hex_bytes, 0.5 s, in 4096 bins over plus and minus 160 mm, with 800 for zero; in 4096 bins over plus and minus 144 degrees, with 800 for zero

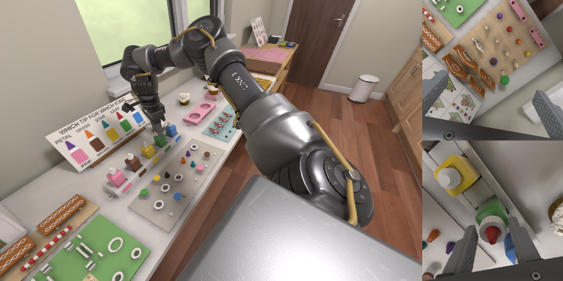R -223 452 567, 0 100 0, -61 0 79, 41. L -490 221 -111, 0 100 0, 15 -1 -99, 110. Base. Camera 553, 0 67 75, 100 0 0

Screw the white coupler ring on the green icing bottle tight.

7FE8067FB800800742C94800800800800800800000800800800
